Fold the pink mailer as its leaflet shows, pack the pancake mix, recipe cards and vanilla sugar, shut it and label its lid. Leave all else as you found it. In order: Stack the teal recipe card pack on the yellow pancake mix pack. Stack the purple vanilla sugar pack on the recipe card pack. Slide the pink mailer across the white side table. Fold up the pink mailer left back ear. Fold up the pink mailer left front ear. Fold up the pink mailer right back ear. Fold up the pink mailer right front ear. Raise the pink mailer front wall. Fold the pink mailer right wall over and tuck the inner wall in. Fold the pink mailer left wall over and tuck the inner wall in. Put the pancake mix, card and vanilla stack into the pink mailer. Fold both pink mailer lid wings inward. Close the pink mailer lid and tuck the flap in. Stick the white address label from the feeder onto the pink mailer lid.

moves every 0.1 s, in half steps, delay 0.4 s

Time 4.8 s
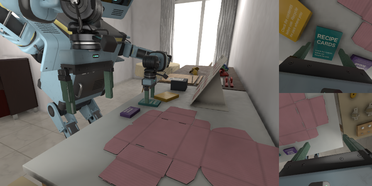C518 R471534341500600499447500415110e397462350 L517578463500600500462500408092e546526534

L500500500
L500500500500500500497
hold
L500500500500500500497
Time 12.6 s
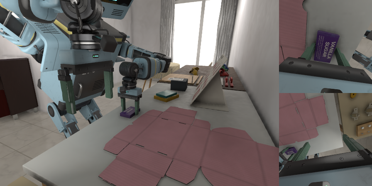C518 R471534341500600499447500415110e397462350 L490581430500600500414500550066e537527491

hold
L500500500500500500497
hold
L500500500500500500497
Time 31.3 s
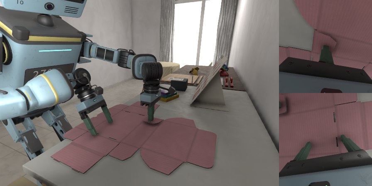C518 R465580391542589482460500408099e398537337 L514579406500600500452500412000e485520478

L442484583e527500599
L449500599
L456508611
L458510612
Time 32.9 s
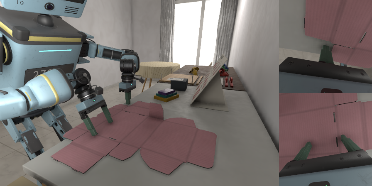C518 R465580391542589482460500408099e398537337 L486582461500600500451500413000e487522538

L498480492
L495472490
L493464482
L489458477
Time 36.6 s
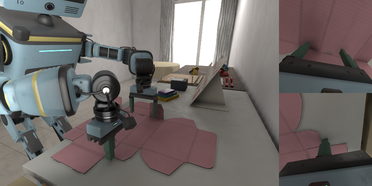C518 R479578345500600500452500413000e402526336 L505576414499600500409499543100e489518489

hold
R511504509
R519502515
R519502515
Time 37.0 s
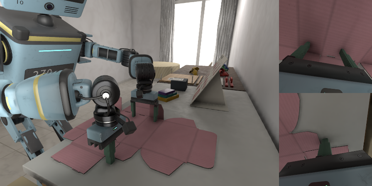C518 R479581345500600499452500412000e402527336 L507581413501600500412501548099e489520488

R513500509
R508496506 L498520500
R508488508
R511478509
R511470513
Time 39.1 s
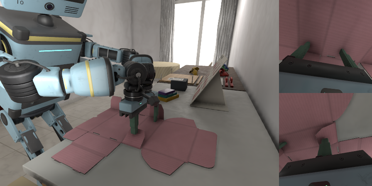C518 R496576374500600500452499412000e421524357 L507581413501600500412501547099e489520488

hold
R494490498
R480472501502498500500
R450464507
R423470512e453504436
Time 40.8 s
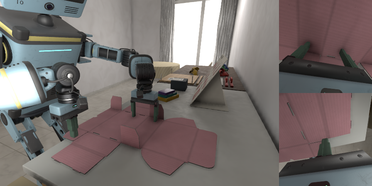C518 R441576369501600500452500412000e381531325 L507581413501600500412501547099e489520488

R515502517
R509500510
R506494506
R506488506
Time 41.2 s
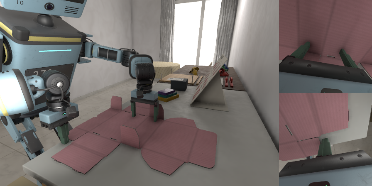C518 R436581370500600500452500412000e373532323 L507581413501600500412501547099e489520488

R508480506
R511472509
R513464515
R517460521
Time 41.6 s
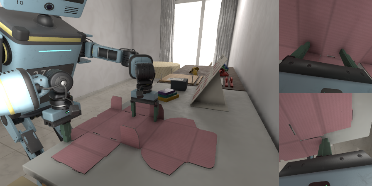C518 R436581371500600499452499412000e376533324 L507581413501600500412501547099e489520488

R524456533
R533458546e553478515
R541470562e567470522
R546490572e572484532
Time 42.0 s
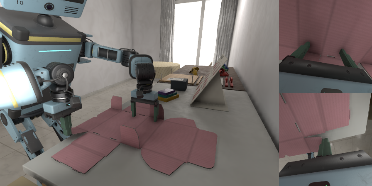C518 R437574373499600499452499412000e379531325 L507581413501600500412501548099e489520488

R546516574
R542538566
R533542552
R524550541
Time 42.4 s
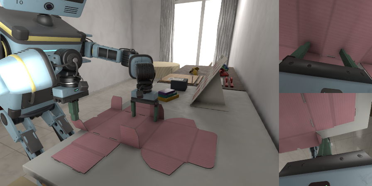C518 R443564383500600499452499412000e389526327 L507581413501600500412501548099e489520488

R515552525
R509546514
R504530504
R502514500
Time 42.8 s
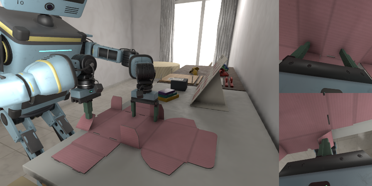C518 R450572396500600500452500412000e402529336 L507581413501600500412501548099e489520488

R502508500
hold
hold
R502486508500484500540
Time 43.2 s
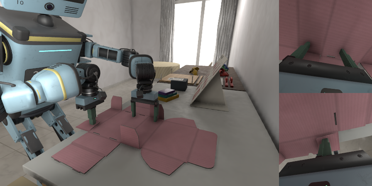C518 R452579399500600500452500412000e403534340 L507581413501600500412501548099e489520488

R503468520498464498500
R502464538489438485500e529468512
R499476550480416471500e533466516
R499488558472406465500e535472524
R499498564468408466500e542476536
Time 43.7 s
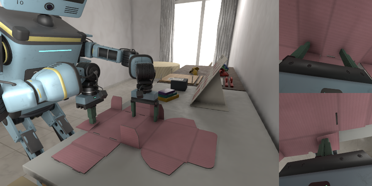C518 R452577400501600500459500409007e404533340 L507581413501600500412501548099e489520488

R502510566460414468500
R502524566452420470500
R505528564450424471500
R509528558452430472500e552476575
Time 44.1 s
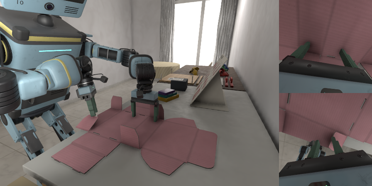C518 R451572412524596490518485403040e410527344 L507581413501600500412501548099e489520488

R522530529469456482500
R534530498490484495500
R533510484502496504500
R527484485507498510500
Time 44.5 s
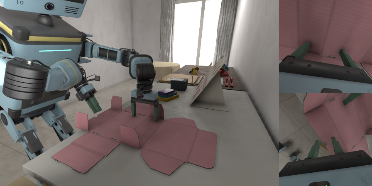C518 R452577426554582481559448439040e422523357 L507581413501600500412501548099e489520488

R525464485511498519500
R531458480516496529489
R543466474524494539500
R552480469529494549475
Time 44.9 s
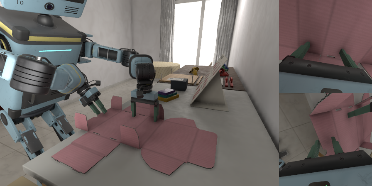C518 R457580427559579483565441452040e425521362 L507581413501600500412501548099e489520488

R551506471531492552500
R541530478531492548494
R525546485520496531500e496528502
R514548491509500516488
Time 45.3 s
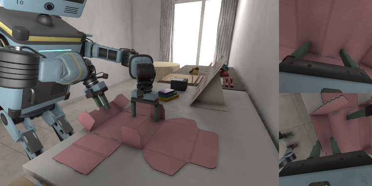C518 R463573423538593497580466450024e421514353 L507581413501600499412501547099e488520488

R502530500
R490522505
R490522505
hold
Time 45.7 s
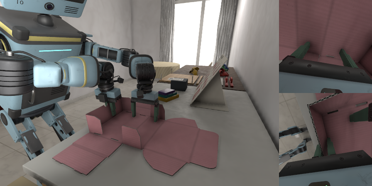C518 R470579420511598514587497451006e418517350 L507581413501600499412501547099e489520488

R490522507
hold
hold
L508498494502504502511
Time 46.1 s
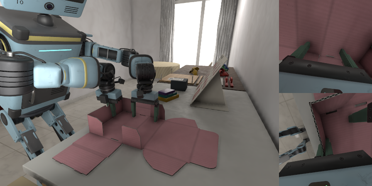C518 R470579419511598514587497452002e418518350 L507581413501600500412501547099e488520488

L523476485
L547462471500504500500
R490522505 L557462471
L548474495
R490522505 L533486522
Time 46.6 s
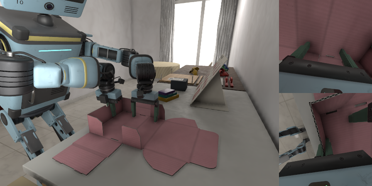C518 R470579419511598514587497452002e418518350 L507581413500600500412500548099e488519487

L524496537e514492537
L516498539e516492541
L494492534
L470482530
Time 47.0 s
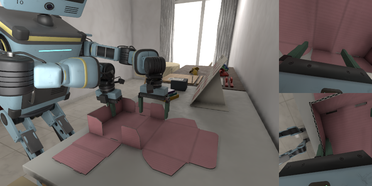C518 R470579419511598514587497451002e419518350 L517573408500600501413500550110e486515479

L461470524
L463464522
L459468524
L455474524
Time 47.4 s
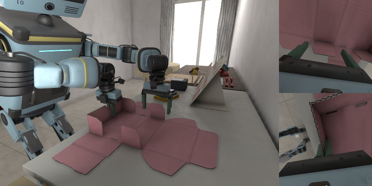C518 R470579419511598514587497451002e419518350 L520572416500600500413500550110e489514487

L449482529
L449488529502500504480
L453498527e503496528
L461506522502500506465
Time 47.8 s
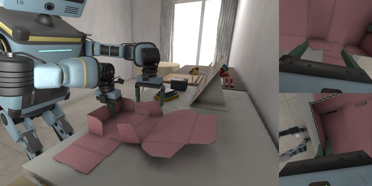C518 R469579420510598515588498453002e418518350 L512564421502600499413502549110e492511496

L467514520
L471520518502500504490
L481526511
L492526504
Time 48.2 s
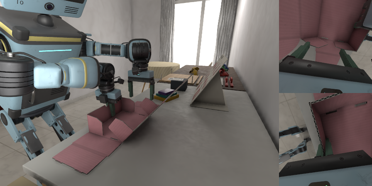C518 R469579420510598515588498453002e418518350 L503560426502600499413502549092e493510503

L498524502
L502524500
hold
L504522500
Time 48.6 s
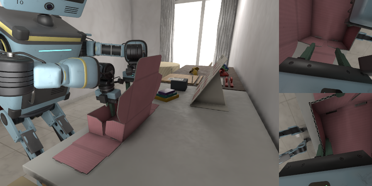C518 R469579420510598515588498453002e418518350 L497562430502600499413502549067e493511507

hold
hold
L498522502504500506488
L494522504
L496518504
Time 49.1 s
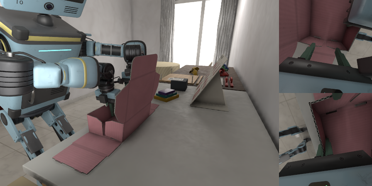C518 R469579420510598514588498453002e418518350 L496562430502600498413503549067e493511508

R496522500500504502500
hold
hold
R498520500500504502517 L498520502
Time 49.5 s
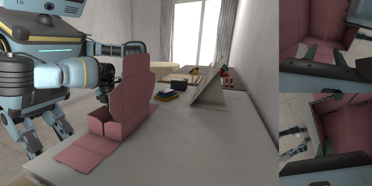C518 R469579420509598515588499453002e418518350 L495563430501600499413501549055e493512508

R496512500 L498526502
R498474498 L498530502
R502426492 L498534502
R495398482e491442476 L498536504
R486396467500506504500e484438471
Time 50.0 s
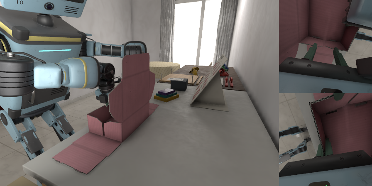C518 R469579420509598515588499452006e418518350 L495563430500600499413501549054e493512508

R475420435493534510500e474446465
R461454408485566517500e464458460
R454476390483580519500e451468451
R456490382487580517500e441478447
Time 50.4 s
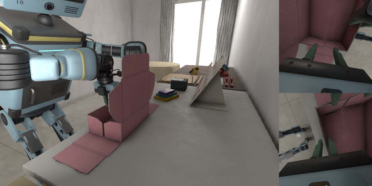C518 R468570419509598515587499451019e418512348 L495563430501600499413501549053e493512508

R464500380493576510500
R470506379496572504500
R472514379498570502500
R474514381500570502500
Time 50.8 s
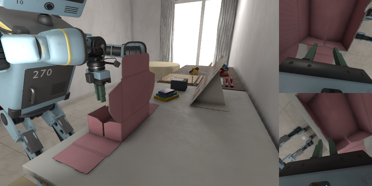C518 R460555401504600504562501421019e410502339 L495563430501600499413501549053e493512508

R476520383500570502500e422506462
R480528387498566500480e428506470
R484546395498550500500e441516479
R489564404500534500500e455524486
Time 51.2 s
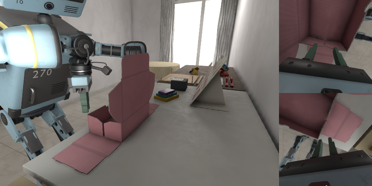C518 R453555375500600500511500401019e393502326 L495563430501600499413501549053e493512508

R492580416500526502500
R494584430498522500500
R500572458498512500500
R503558486
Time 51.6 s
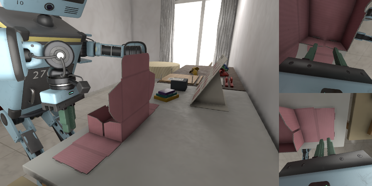C518 R448561351500600500465500406004e378504320 L495563430501600499413501549053e493512508

R506534500
R502514502
hold
hold
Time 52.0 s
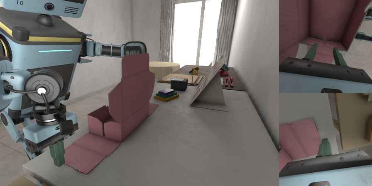C518 R446576337500600500451500413000e373511318 L495563430501600499413501549053e493512508

R515504509500498500500
R525502517500496500500
R525502517
R513500509
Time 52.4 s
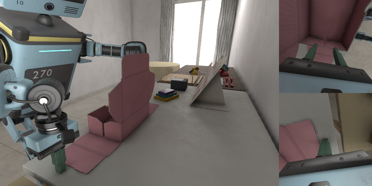C518 R447581337500600500451500413000e373513319 L495563430501600499413501549053e493512508

R506496504
R508488506
R508476508
R511468509e504482500
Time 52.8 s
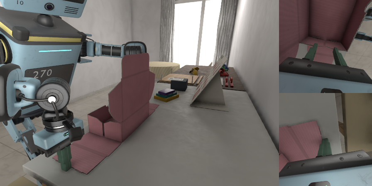C518 R449581339500600499453499412000e376513320 L495563430501600499413501549053e493512508

R513464515e504478500
R515460521
R518462529
R522468535504500498500
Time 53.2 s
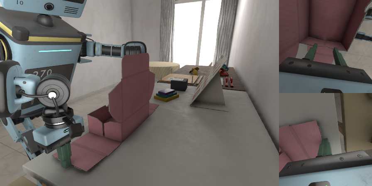C518 R450578339499600499453499412000e377512320 L495563430501600499413501549053e493512508

R524480541514500493500
R529492547523498489500
R531504552527498485500 L496536502502502502500
R529504549525500487500
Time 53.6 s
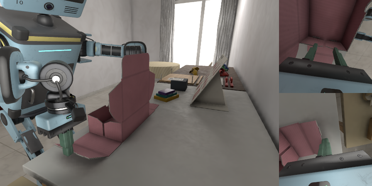C518 R451570342499600499452498412000e378508320 L495563430501600499413501549053e493512508

R520488533516500491500
R515478523
R515470525500500500500
R520466531498500502500e526478509
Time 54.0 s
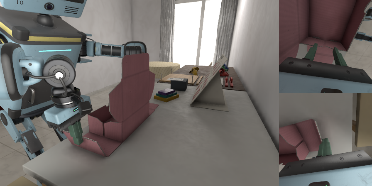C518 R456568351507599513454515413000e379509320 L495563430501600499413501549052e493512508

R524466537494500504500
R526468543492500504500
R529474547490500505500
R531480546488500507520
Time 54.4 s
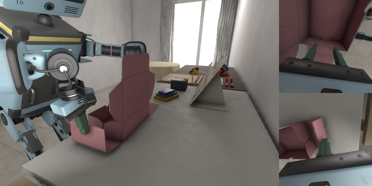C518 R459563357510598517454520414000e381509321 L495563430501600499413501549052e493512508

R528490543488500507500
R524496535488500507540
R517504527490500505529
R515508521490500505536
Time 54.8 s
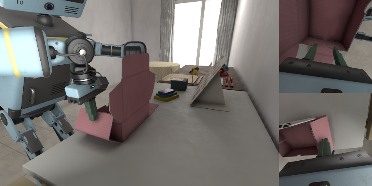C518 R464556366506599511453513412000e391504325 L495563430501600499413501549052e493512508

R513514517
R513514515496500502500e517496513
R508512508
R506506504
